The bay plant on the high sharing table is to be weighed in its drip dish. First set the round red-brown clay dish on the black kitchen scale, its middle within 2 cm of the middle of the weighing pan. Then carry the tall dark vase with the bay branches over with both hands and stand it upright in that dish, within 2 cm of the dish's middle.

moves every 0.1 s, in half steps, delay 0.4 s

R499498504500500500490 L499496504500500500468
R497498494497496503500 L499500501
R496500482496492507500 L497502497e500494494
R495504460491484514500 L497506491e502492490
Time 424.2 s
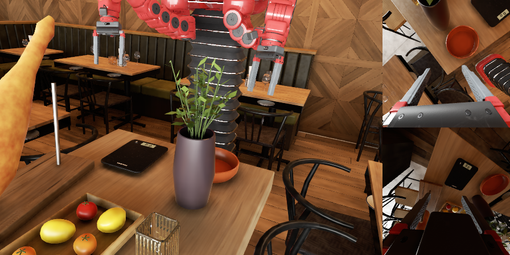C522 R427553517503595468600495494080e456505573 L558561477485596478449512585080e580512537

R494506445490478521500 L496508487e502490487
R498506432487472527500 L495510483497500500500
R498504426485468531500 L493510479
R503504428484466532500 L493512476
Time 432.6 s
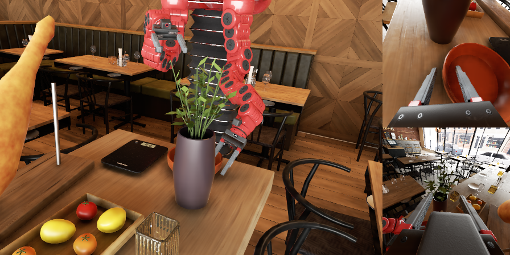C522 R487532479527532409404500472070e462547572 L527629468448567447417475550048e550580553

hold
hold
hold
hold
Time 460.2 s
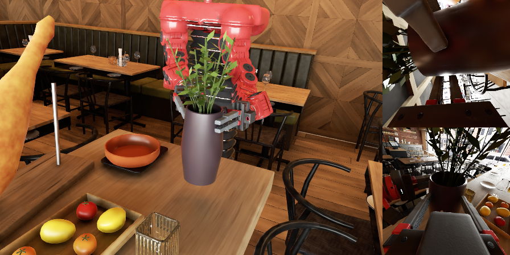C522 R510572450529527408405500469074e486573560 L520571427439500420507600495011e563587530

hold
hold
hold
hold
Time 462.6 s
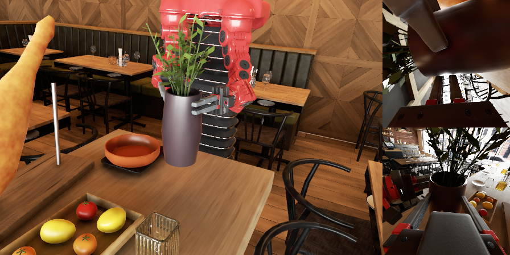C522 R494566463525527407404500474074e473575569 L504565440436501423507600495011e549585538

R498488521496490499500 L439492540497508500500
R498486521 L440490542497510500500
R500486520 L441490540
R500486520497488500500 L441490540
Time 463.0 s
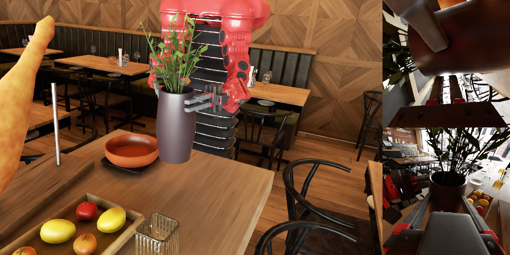C522 R489566467524527407403500475074e469576571 L499564444435501424507600494011e544586540

R500488520497490500500 L441490540
R498488521 L441492540500508500500
R498486521 L441492540
R497486520497488500500 L441492540499510501500
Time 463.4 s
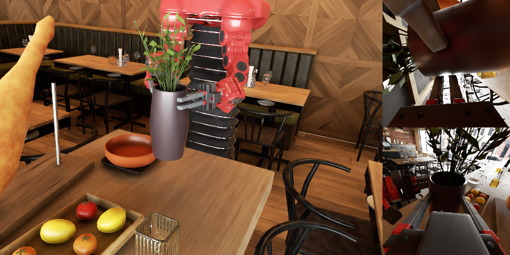C522 R484566472523527406403500477074e464578575 L493564448434500425507600494011e539587544

R498486518 L443490542
R498488518497490500500 L443490542497508500500
R500488520496490501500 L443488542497508500500
R497486520 L443488542
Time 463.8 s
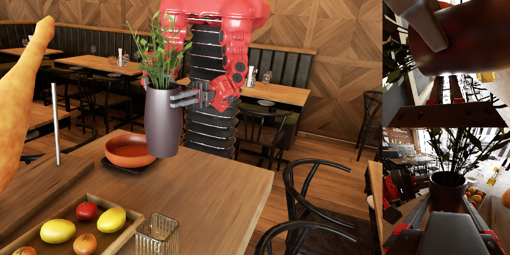C522 R479565476521527406402501478074e460580578 L488564452432501426507600495011e534588546

R497486520496488501500e472498508 L443490542497508500500
R497488520497488500500e473498507 L443492542
R497488520497490500500e474498508 L443494542499510499500
R498488518 L443494542
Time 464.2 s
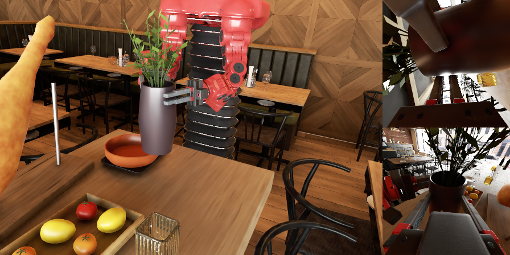C522 R474565480520527406402500480074e456581581 L483564456431500427507600494011e530588549

R498488518497490500500 L443492542
R498486518 L446492542499508501500
R498486518 L444492543499508501500
R498486518496488501500 L446492542499508501500
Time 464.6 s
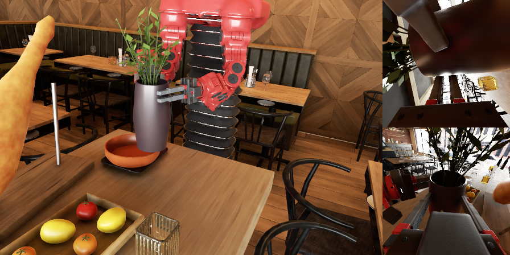C522 R470565483519527406402501481074e452581583 L478563459430500428507600494011e527588552

R497488517496490501500 L444492543
R497488517 L444494543499508501500
R497490517497490500500 L444494543499510499500
R497490517 L444494543
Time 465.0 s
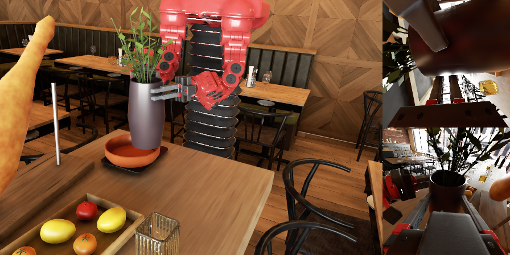C522 R465565487517527405402501482074e448581587 L473563463429500429507600494011e523588555

R497492517 L444496543499510499500
R497496517496490501500 L446500542
R500502517 L448506542
R503508514 L450512540499508501500
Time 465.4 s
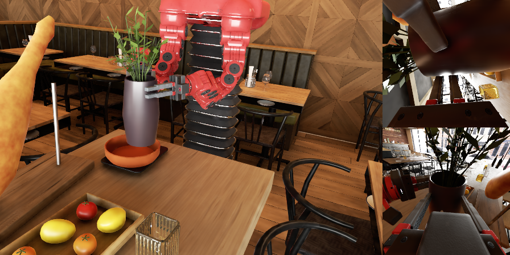C522 R460565492516527405401501484073e443582591 L467563468428500430507600493011e518588558

R504514510 L454518536
R508518506499488501500 L458524532500508500500
R513522502 L463528531
R517526500 L468532528
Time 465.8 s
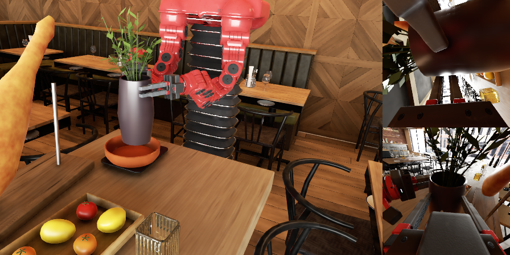C522 R455566495514526405401501485074e441583594 L462564471428500431507600493011e515589561

R520528497 L471534525
R521530496 L473536524
R523530495 L474536522
R524530493 L476536521
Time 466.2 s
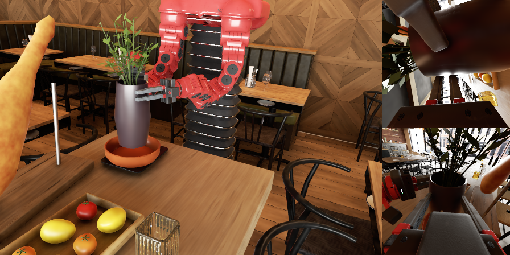C522 R453570497514527405401500486074e439587598 L459569473427500432506600493011e514591564

R524526493 L477532522
R527520493 L478526521
R527514493 L478520521
R527508493 L478514521
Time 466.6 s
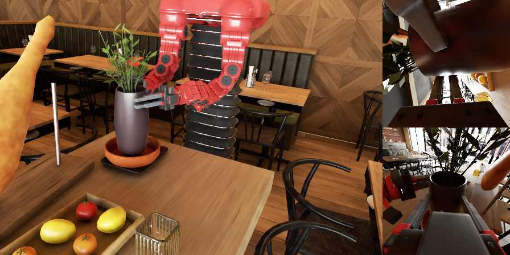C522 R452577498514527405401500486074e440591601 L458575474427500432506600493011e514595566

R526502492 L478508521
hold
hold
hold
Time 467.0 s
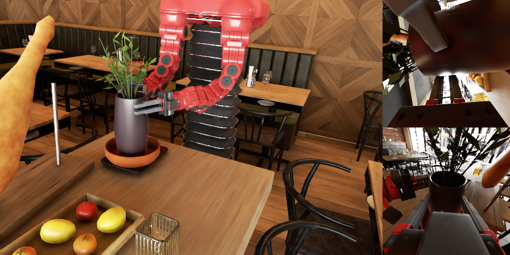C522 R451582498514527405401500486073e440594603 L458580474427500432506600493011e515598567

R521492499 L483500514
R517492506497490500500e490498501 L490498510500506500500
R508494517497492500500 L501498501500504500500
R497494528499496499500 L511496492
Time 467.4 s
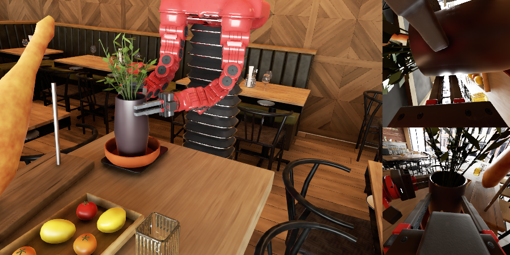C522 R451583499514527405401500486073e440595603 L458581474427500432506600493011e516599567

R481494541500500500500 L526492481499498499500
R465498550501504501500 L540492472499496499500
R458496557501504501500 L550490468
R455492560 L554488467500498500500
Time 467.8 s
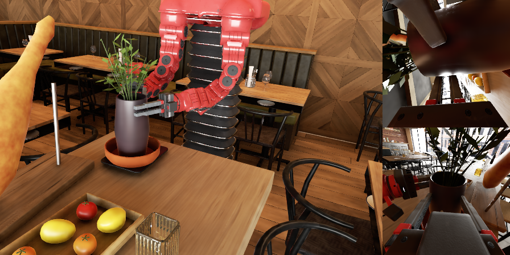C522 R452583500516526405401500483070e439595604 L458581474425500433506600493012e516599566

R457486562500502500500 L557484470
R458486560 L556484474
R462488556 L551486478
R467490552 L546488481
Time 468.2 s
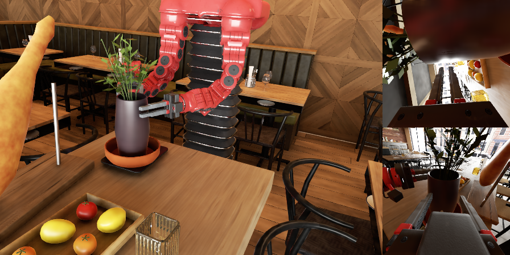C522 R447582508514527405401500485070e436596611 L464580470427500432507600493012e520599563

R471488545 L538490482
R475490541 L536490485
R480490534 L531490486
R483494528 L527490491
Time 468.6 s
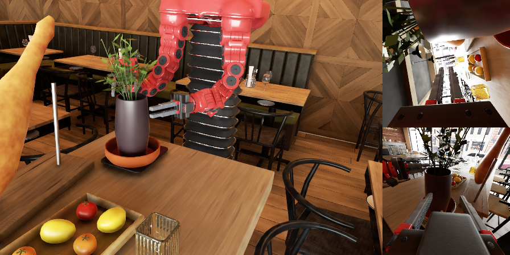C522 R439580518513527405401500486070e431596620 L474578464427500432506600493012e527598557

R488496520
L510494499
hold
hold
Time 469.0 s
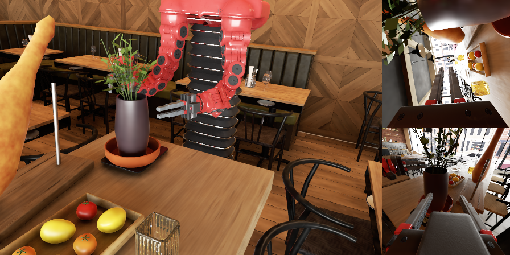C522 R435579524514526405401500486070e428596624 L479577462427500432507600493012e531597554

L501496501
hold
hold
hold
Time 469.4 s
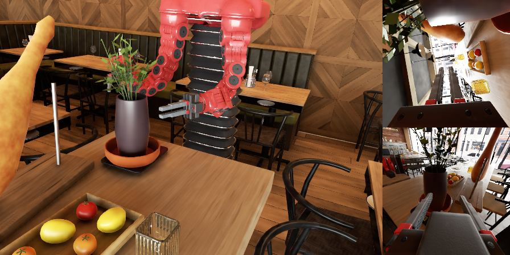C522 R435579525514527405401500486070e428596625 L480577461427500432507600493012e532597554

R503498500 L503498500
hold
hold
hold
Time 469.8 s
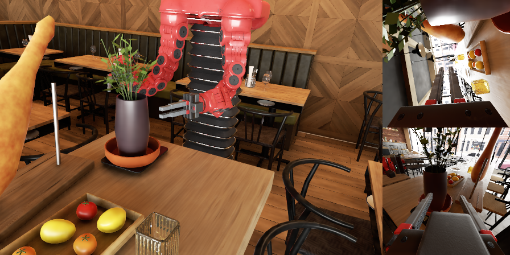C522 R435579525514527405401500486070e428596625 L480577461427500432507600493012e532597553

R501498501
hold
hold
L500496503500500500540
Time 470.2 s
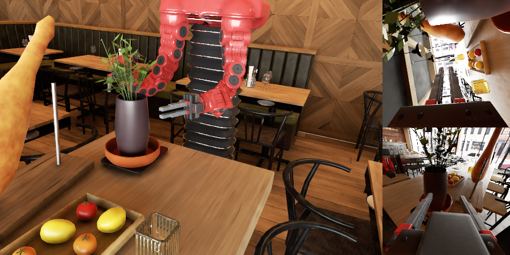C522 R435579525514527405401500486070e428596625 L480577461427500432507600493012e532597553

L500496503500500500540
L500496503500500500540
L501498501500500500540
L501498501500500500531
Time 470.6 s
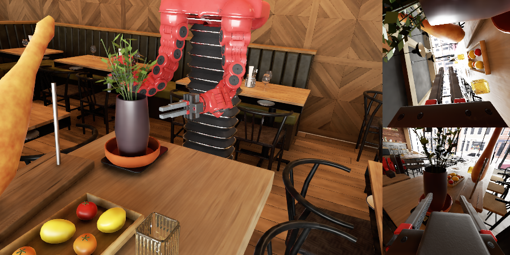C522 R435579525514527405401500486070e428596625 L480577461427500432507600493012e532597553

hold
hold
hold
hold
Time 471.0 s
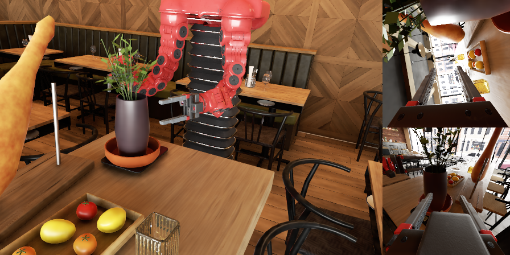C522 R435579525514527405401500486070e428596625 L480577461427500432507600493060e532597553

hold
hold
hold
hold
